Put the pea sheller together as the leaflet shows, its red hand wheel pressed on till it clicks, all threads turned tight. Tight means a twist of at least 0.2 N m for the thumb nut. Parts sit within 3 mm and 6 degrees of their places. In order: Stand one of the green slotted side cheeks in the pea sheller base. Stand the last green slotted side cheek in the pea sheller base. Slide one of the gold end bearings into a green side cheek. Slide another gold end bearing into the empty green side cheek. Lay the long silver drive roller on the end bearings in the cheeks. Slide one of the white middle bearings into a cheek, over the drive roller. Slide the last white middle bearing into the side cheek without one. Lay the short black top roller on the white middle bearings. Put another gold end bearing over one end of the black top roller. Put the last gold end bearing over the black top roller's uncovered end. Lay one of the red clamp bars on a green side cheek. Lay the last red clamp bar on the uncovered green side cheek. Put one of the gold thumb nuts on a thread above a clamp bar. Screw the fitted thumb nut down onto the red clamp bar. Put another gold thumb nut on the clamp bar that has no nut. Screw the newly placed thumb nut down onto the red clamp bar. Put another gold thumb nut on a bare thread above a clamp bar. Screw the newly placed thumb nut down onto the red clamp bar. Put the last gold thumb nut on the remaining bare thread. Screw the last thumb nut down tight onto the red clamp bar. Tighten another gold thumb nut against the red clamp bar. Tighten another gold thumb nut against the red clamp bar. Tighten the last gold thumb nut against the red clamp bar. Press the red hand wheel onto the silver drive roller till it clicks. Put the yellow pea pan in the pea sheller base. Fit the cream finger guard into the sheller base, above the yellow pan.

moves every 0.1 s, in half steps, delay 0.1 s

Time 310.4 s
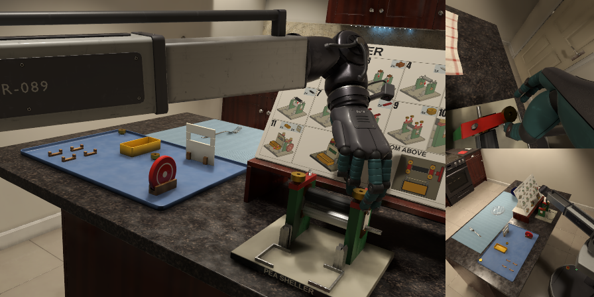C518 R558562394500600500513500401045t515515623i524575623m507575623r492532578l482532570e528514411

R512500501t504508499
R526500502t504509499
R534502493t504510499
R533502481t504511498
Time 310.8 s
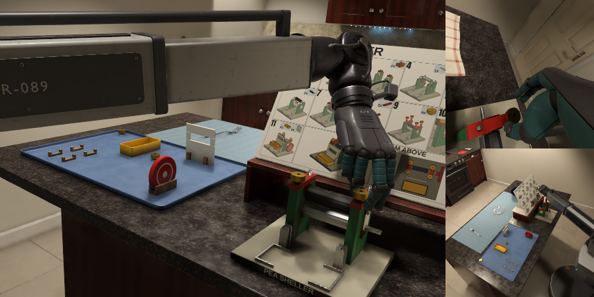C518 R561562395500600500513500401045t515515623i524575623m507575623r492532578l482532570e530514411

R524500468t503512498
R511500461t500512498
R495500464t498507499
R482500473t496497501
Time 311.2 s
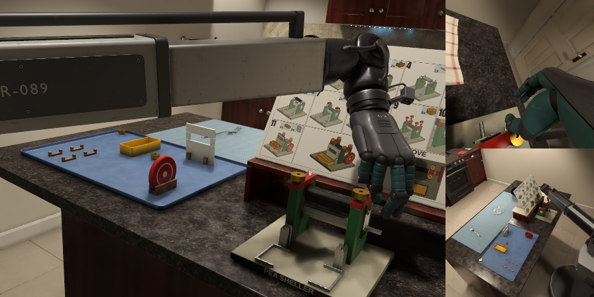C518 R564562389500600500513500401034t519526621i524575623m507575623r492532578l482532570e534514407

R475500486t496494501
R472500500t497493501
R475500518
R482500529
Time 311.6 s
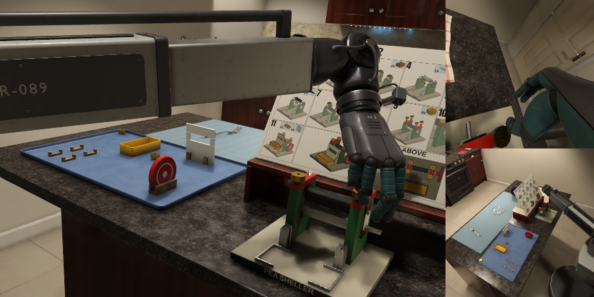C518 R559562387501600500513500401038t516522622i524575623m507575623r492532578l482532570e529515404

R493500537
R507502540t500493501
R523502532t502491502
R534502519t505490502
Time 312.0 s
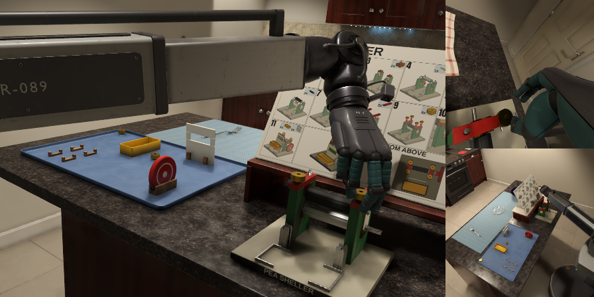C518 R558562393500600500513500401035t509525621i524575623m507575623r492532578l482532570e527515409

R538502501t510493501
R535502485t511500500
R526502470t509505500
R511500461t505507499
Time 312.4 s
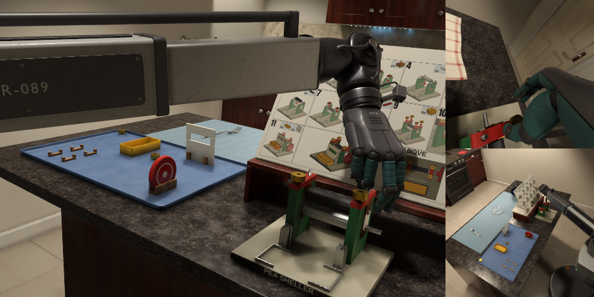C518 R564562393500600500513500401048t517512623i524575623m507575623r492532578l482532570e533514411

R495500464t501507499
R482500473t499506499
R475500488t496503500
R470500502t495500500
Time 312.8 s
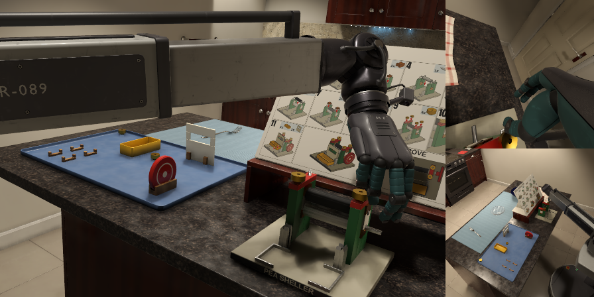C518 R562562386500600500513500401040t519520622i524575623m507575623r492532578l482532570e532515404

R473500516
R482502529
R495502537t498497501
R509502539t500494501
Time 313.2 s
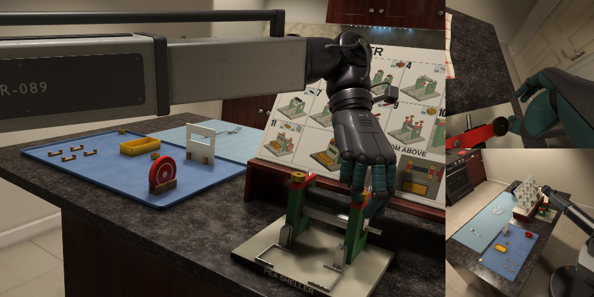C518 R557562389501600500513500401034t514526621i524575623m507575623r492532578l482532570e527515406

R517502541t502491502
R519504543t505491502
R515504535500474500500t509494501
R507502517500432500500t504499500
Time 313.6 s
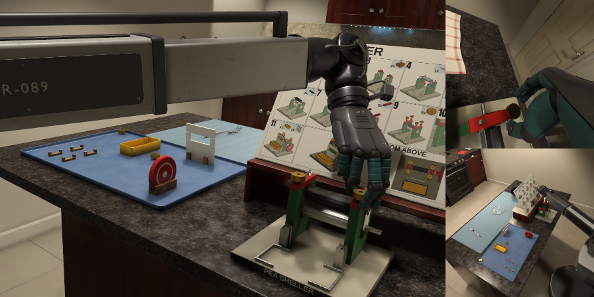C518 R560563398500600500514500401042t514518623i524575623m507575623r492532578l482532570e529515413

R500500502500402500500t501502499
R500498498500392498500t499503500
R500498498502390498500t499503500
R500498500502392498500
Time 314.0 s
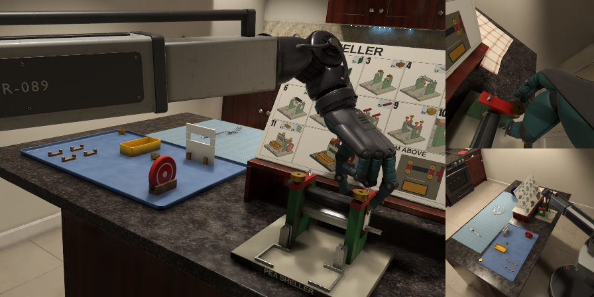C518 R560563399500600500574500432041t516519622i524575623m507575623r492532578l482532570e517515406

R500500500500394498500
R502500498500392498500
R502500498502392498500
R502498498502392498500
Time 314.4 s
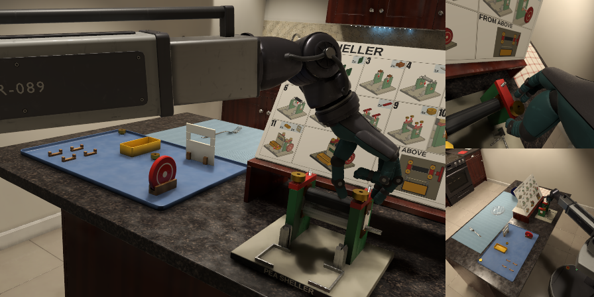C518 R560563399499600499600501503040t515520622i524575623m507575623r492532578l482532570e509515389

R502500498502392498500
R504500498502392498500
R504500498502392500500
R504500500502392500500
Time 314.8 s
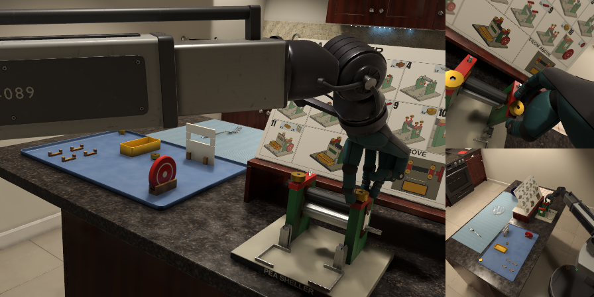C518 R560563399501600499570500571040t515520622i524575623m507575623r492532578l482532570e516515373

R502500500502418500500
R502500500502460502500
hold
hold
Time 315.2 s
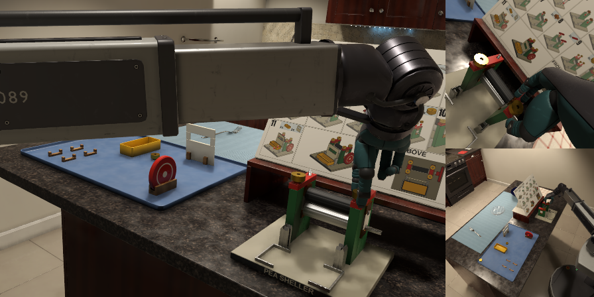C518 R560563399501600500530500595040t515520622i524575623m507575623r492532578l482532570e530515368

R500498502t500502500i500499500m500498500
Rt500506500i500495500m500494500
R500498502t500509500i500492500m500491500
Rt500511500i500490500m500490500
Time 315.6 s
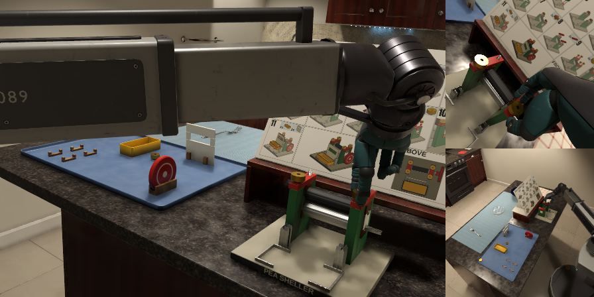C518 R560562399500600500530500595033t515523622i524572623m507571623r492532578l482532570e530515368

Rt500510500i500490500m500495500
Rt500504500i500495500m500495500
Rt500502499i500499500m500498499
Rt501513495i499495499m499492497r500499497l501500499
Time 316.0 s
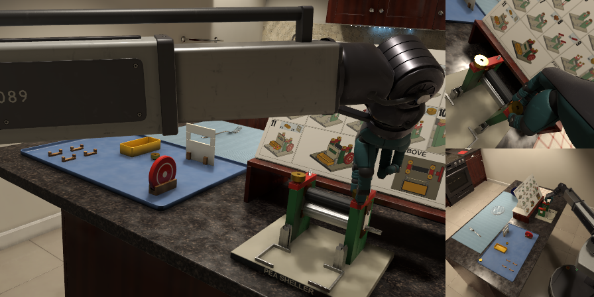C518 R560562399500600500530500595020t515530623i524564623m507565623r492532578l482532570e530515368

Rt502524490i498489497m499487495r500499496l501499496
R502500502500502500500t504530486i498485496m499484493r500499496l502499496
R502500502500516500500r500499496l502499496
R502500502500532500500t503529486i497485496m499485493r500499496l502500496
R500500502500552500500r500499496l501499496
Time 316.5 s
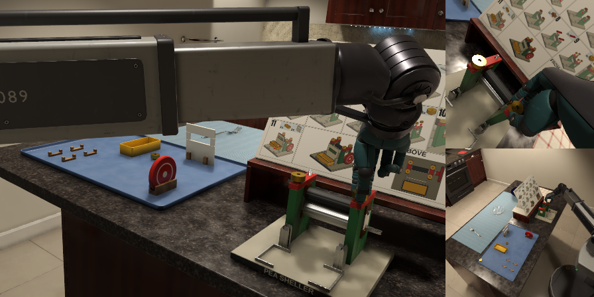C518 R560562399500600500537500593016t516532622i525563623m506563623r492530574l483531565e529515368

R500500502500566500500r500499496l501499496
R502500502500574500500r500499496l500499496
R502500502500574498500r500499496
R502500502500574498500r500499496
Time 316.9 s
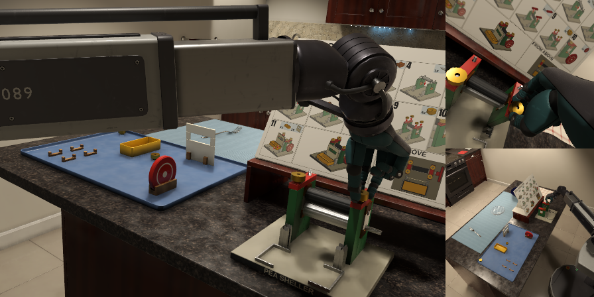C518 R560562399500600500575500566016t515532622i523563623m505562622r492529570l484530560e519515372

R502500502500574500500r500499496l501501499
R502500502500574500500
R502500502500574500500
R502500502500574500500t505528487m500486494r500500497l500501499
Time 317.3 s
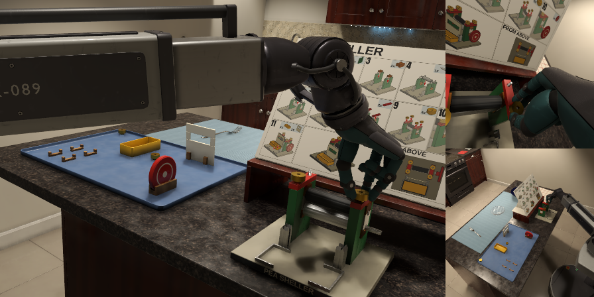C518 R560562399500600501598500519016t514532622i523562623m505562622r492528567l484530558e510515381

R502500500500576500500
R502500500498576500500
R502500500498576502500
R502500500500574502500t507527488i498487496m501487494r500501498
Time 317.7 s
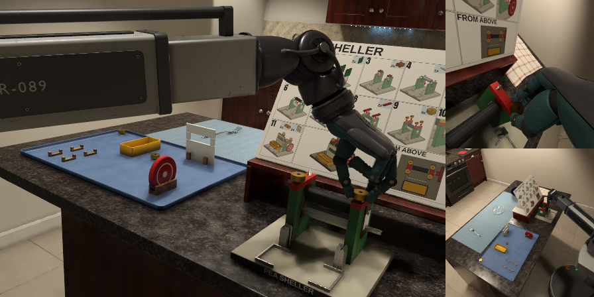C518 R560562399501600501594499465016t512532622i524562623m505563623r492528565l483531556e509515394

R502500498500570500500t508526489
R500500498500546500500t509526489i498488496
Rt511528487i497487496m499485493
Rt512529487i497486496m498484493
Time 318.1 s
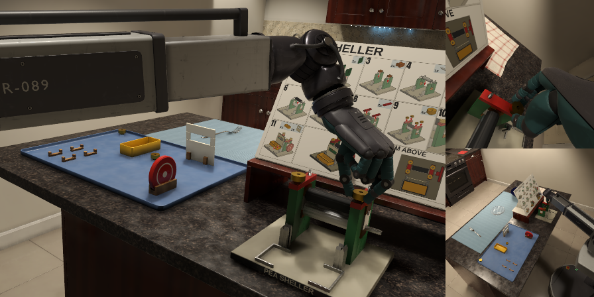C518 R560562399501600501573499431016t510532621i525562623m507563623r492529564l483531556e514515404

Rt512529486
Rt510523491i497489497m499488495
R502500502t503508498i499496499m500496499r500500499
Rt500499500i500500499m501501500r500500501
Ri500501500r499500500
Ri500501500m500501500r500500499
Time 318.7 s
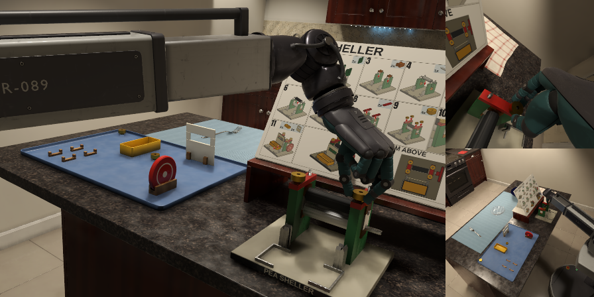C518 R560562399501600501573500432018t510531622i525563623m507564623r493529564l483531556e514515404

Rt501500500i500501500m500501500r500500499
Rt501497500i500503500m500503500
Rt502492500i500507500m500507499r500500503l500499504
Rt504490500i500510500m500510499r500499505l499500505
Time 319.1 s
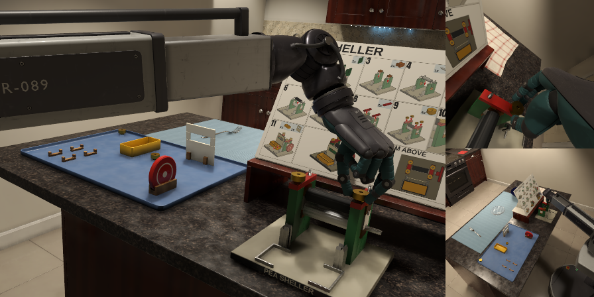C518 R560562399501600501573500431023t510528622i525566623m507567623r493529565l483531557e514515404

Rt504493500i499508500m499506500r499501509l499501510
Rt503498500i499503500l500501508
Rr499501504l500501504
Rr500501503l500501502
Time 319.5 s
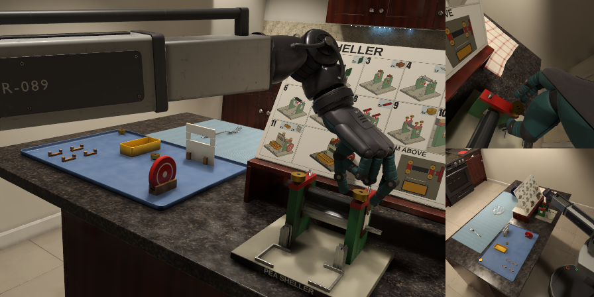C518 R560562399501600501573500431039t514521622i524574623m507574623r492529574l482531566e514515404

Rl500501502
Rr500501502
Rr499501502l500500504
Rl500500503
R502496500t501499500i500501500m500501500r500501501l500500502
R500478502
R495462508t500499500
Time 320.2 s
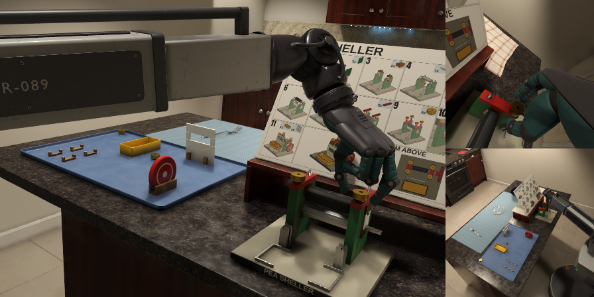C518 R560562399501600501573500431039t515521622i524574623m506575623r491531578l482532570e514515404

R473462536500494502500
R451474566500490502500
R434490585500490500500
R431502592500490500500
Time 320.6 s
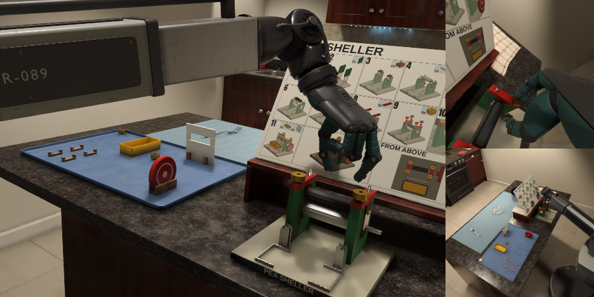C518 R553555408500600501576500435040t515520622i524575623m507575623r492532578l482532570e509509409

R431508592500492502500
R431512592500492502500
R431516592500492502500
R431518592502492502500
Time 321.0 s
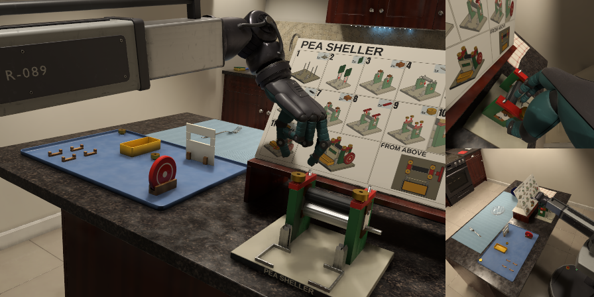C518 R538557427501600500580500439040t515520622i524575623m507575623r492532578l482532570e495510424

R431518592502494502500
R431520590500494502500
R431520592500492502500
R433520589502492502500
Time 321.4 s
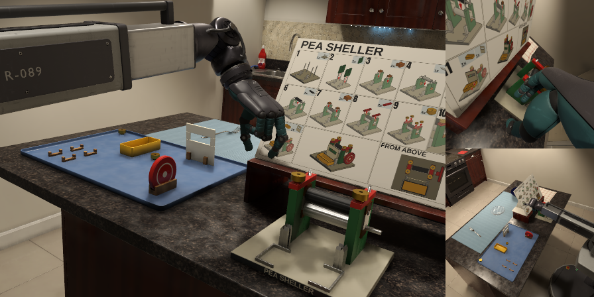C518 R523561446500600500582500443040t515520622i524575623m507575623r492532578l482532570e482513439

R431522590502492502500
R433522589500494502500
R433522589500494502500
R433522589502492502500
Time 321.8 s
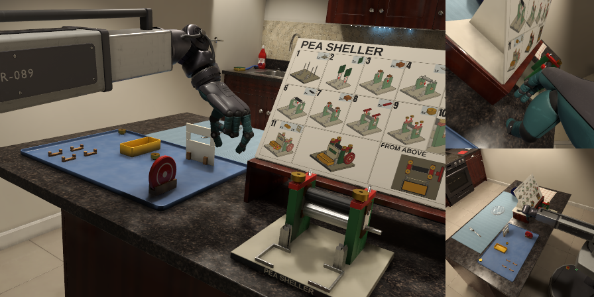C518 R508565465500600500585500447040t515520622i524575623m507575623r492532578l482532570e470516454

R433524587502492502500
R433524587502494502500
R433524589502494502500
R433524589500492502500
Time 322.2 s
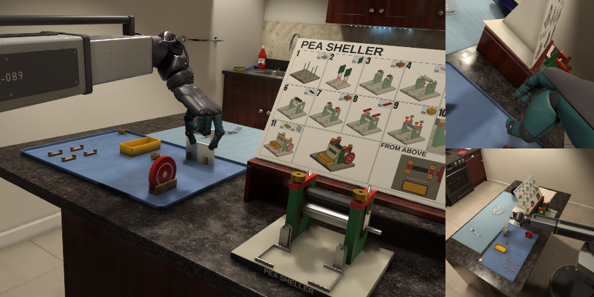C518 R493570484500600501587501452040t515520622i524575623m507575623r492532578l482532570e458520469

R433526587500492500500
R434528585502492500500
R435528587502492502500
R435530587502492502500
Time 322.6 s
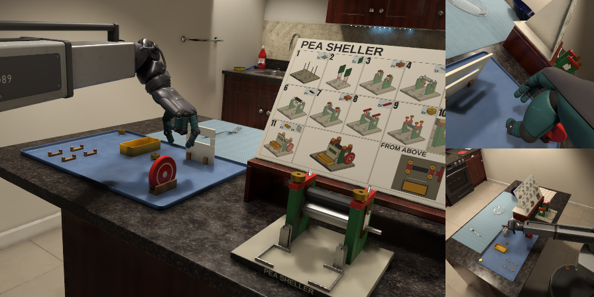C518 R479575502500600501590500457040t515520622i524575623m507575623r492532578l482532570e445525485

R435532587500492502500
R438532581500492502500
R451528562502492502500
R467524541502492502500
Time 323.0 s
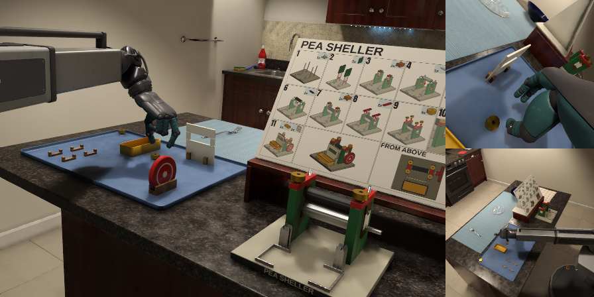C518 R465582520499600500592501462040t515520622i524575623m507575623r492532578l482532570e433531501

R485514519
R498506506
R502500500
hold
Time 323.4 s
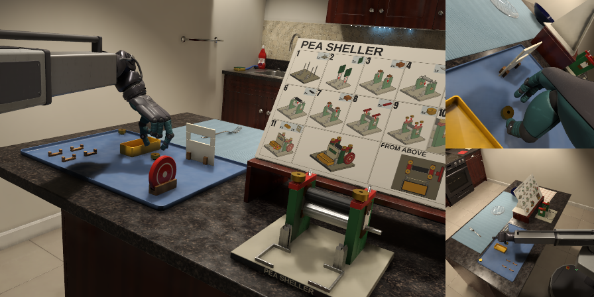C518 R462585524499600501593501464040t515520622i524575623m506575623r492532578l482532570e429533505

hold
hold
R504498498
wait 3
R502512500
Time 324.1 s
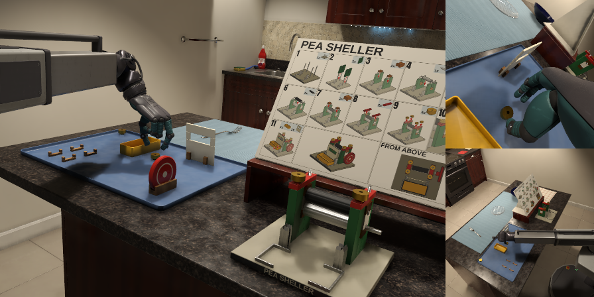C518 R462585524499600501593502464040t515520622i524575623m507575623r492532578l482532570e430533505

R502522500
R502528500
R502528500
R502528500
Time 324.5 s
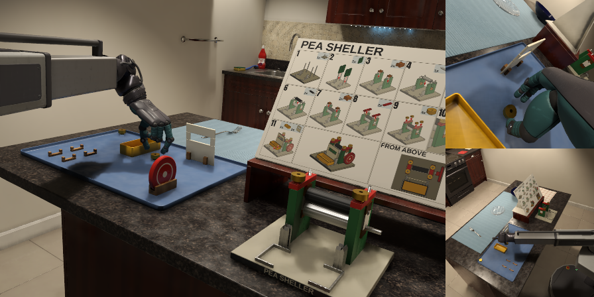C518 R462588524499600501593502464040t515520622i524575623m507575623r492532578l482532570e430536505

R502522500
R502512500
hold
hold
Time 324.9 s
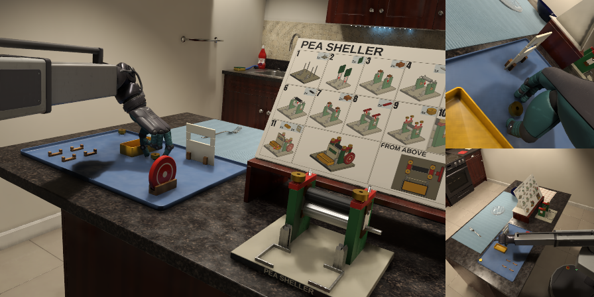C518 R462593524499600501593502464040t515520622i524575623m507575623r492532578l482532570e430541505

hold
Rt500503500i500498500m500496500
Rt500507500i500494500m500493500
Rt500510500i500491500m500490500
Rt500510500i500490500m500495500
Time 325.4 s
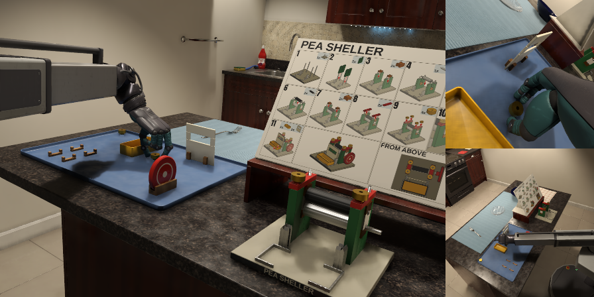C518 R462593524499600501593502464031t515524622i524571623m506570623r492532578l482532570e430541505

Rt500503500i500496500m500495500
Ri500496500m500496500
Rt501506498i499497499m500496499r500499498l501500500
Rt502515495i499494498m499494497r500499496l501499497
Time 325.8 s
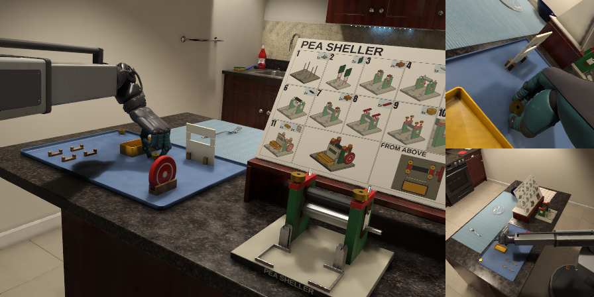C518 R462593524499600501593502464021t515529622i524564623m507565623r492532578l482532570e430541505

Rl502499496
Rt501514495i499493498m500493497r500499496l502499496
Rt501513496r500499496l502500496
Rm500492498r500499496l501499496
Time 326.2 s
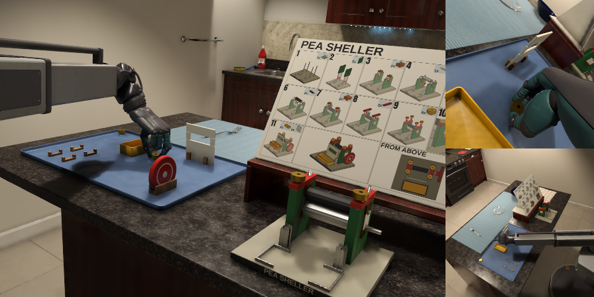C518 R462593524499600501593502464018t515531621i524564622m506565623r492530574l483531566e430541505

Ri499493499r500499496l501499496
Rm499492497r500499496l501499496
Rr500499496
Rl501500503
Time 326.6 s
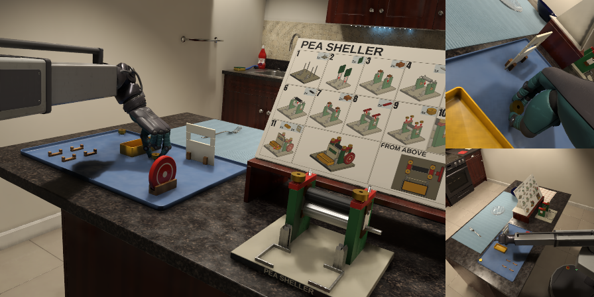C518 R462593524499600501593502464018t515531621i524564623m506564623r492529570l484530560e430541505

hold
hold
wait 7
R508482493500498500500
R517464483
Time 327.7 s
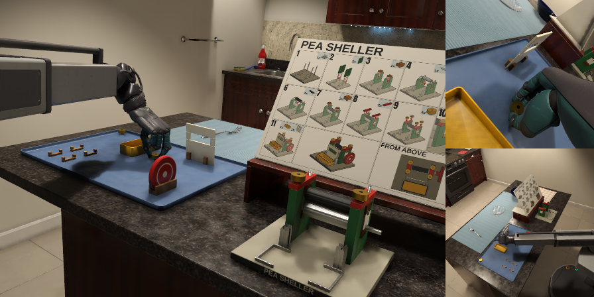C518 R462593524499600501593502465018t515531621i524563623m506564623r492529570l484529562e430541505

R537454459500496500500
R555456436500494500500
R566458423500494500500
R570458418500494500500
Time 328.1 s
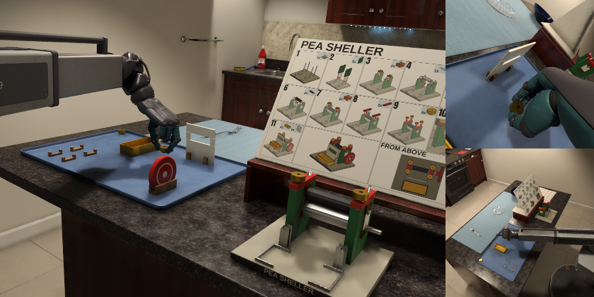C518 R470584514499600501595502468018t515531621i524563623m506564623r492529570l484529562e435534497

R570462420498494500500
R570464420498494500500
R572464418500496498500
R572466416500496498500
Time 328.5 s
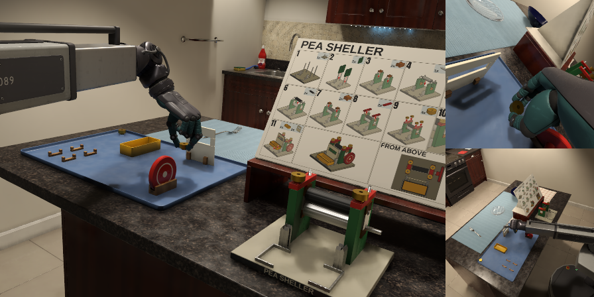C518 R484576498498600501596502472018t515531621i524563623m506564623r492529570l484529562e447526480

R572468418500496500500
R572468418500496500500
R572468418498496498500
R572468416498496498500
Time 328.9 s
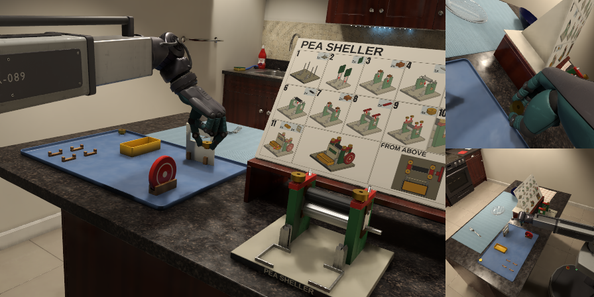C518 R499569481498600501597502475018t515531621i524563623m506564623r492529570l484529562e458521464

R572470416500496500500
R572472416500494500500
R572472416
R574474416498496498500
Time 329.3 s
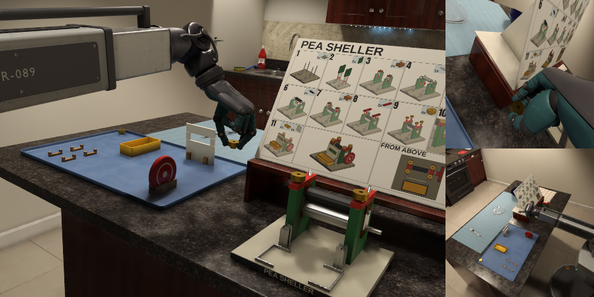C518 R514563463498600501598502479018t515531621i524563623m506564623r492529570l484529562e470516447

R574476416498496498500
R574476416500494498500
R572478416500494500500
R572482416500494500500
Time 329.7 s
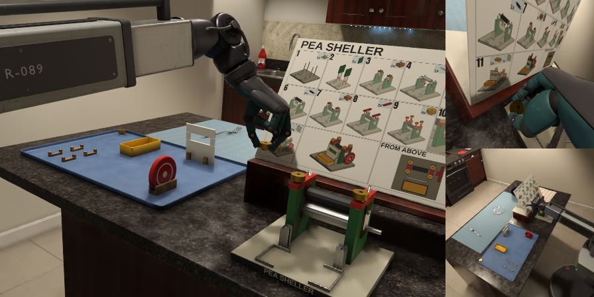C518 R529558446499600500598501482018t515531621i524563623m506564623r492529570l484529562e482511432

R572486416
R568494420498496498500
R553506440500494498500
R535514461
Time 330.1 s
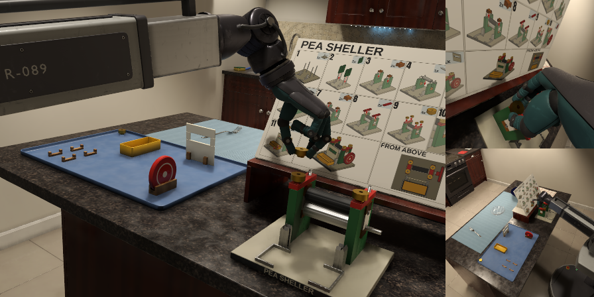C518 R543556429498600500599502486018t515531621i524563623m506564623r492529570l484529562e494509417

R517512481500498500500
hold
hold
R500500502498500498500
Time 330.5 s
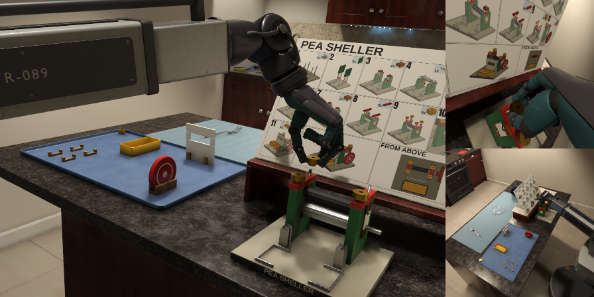C518 R546558425498600500599502488018t515531621i524563623m506564623r492529570l484529562e498511412

hold
hold
R502500500
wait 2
R500502502
hold
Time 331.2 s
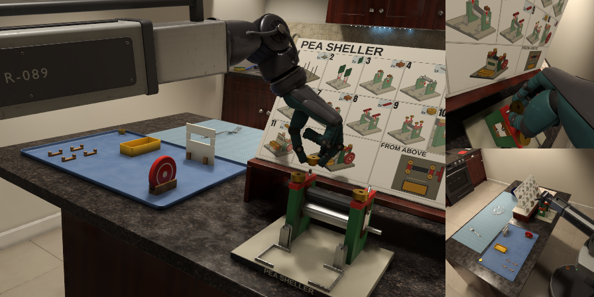C518 R546558425499600499599501488018t515531621i524563623m506564623r492529570l484529562e497511412

hold
R502500500
hold
R502500500504500500500
R500500500506500498500
R498502500506500496500
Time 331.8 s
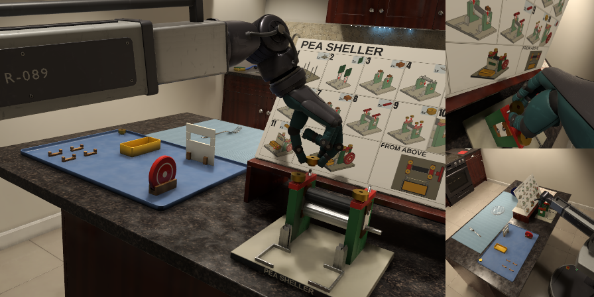C518 R546558426499600500599501488018t515531621i524563623m506564623r492529570l484529562e497511412

R500506500
R502508500
R502506500
R502506500
